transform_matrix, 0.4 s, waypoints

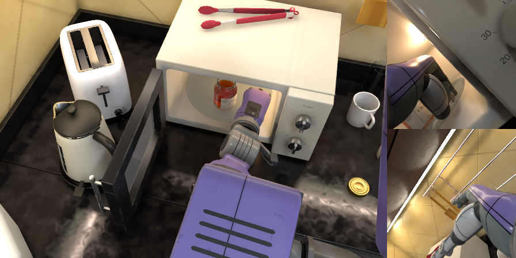R 571 -118 415, 20 98 -4, 97 -20 12, 96, tips 15 -12 123, 21 106 124, 4 106 125, -13 107 122. L 631 234 54, 64 12 -76, -77 10 -63, 0, tips 21 -44 80, 17 -48 124, 6 -44 75, -10 -40 66. Camera -84 181 887, 57 18 -80, 32 -95 2
right matrix: -0.107 0.973 0.204 0.571 0.066 -0.197 0.978 -0.118 0.992 0.118 -0.043 0.415; gripper: 0.096; thumb: 0.015 -0.012 0.123; index: 0.021 0.106 0.124; middle: 0.004 0.106 0.125; ring: -0.013 0.107 0.122
left matrix: 0.004 -0.769 0.639 0.631 -0.988 0.097 0.123 0.234 -0.157 -0.632 -0.759 0.054; gripper: 0.000; thumb: 0.021 -0.044 0.080; index: 0.017 -0.048 0.124; middle: 0.006 -0.044 0.075; ring: -0.010 -0.040 0.066

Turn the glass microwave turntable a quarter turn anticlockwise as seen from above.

right matrix: -0.106 0.973 0.203 0.570 0.065 -0.197 0.978 -0.118 0.992 0.117 -0.043 0.415
left matrix: 0.004 -0.769 0.639 0.639 -0.988 0.096 0.123 0.230 -0.156 -0.632 -0.759 0.054; index: 0.016 -0.049 0.125; middle: 0.006 -0.043 0.075
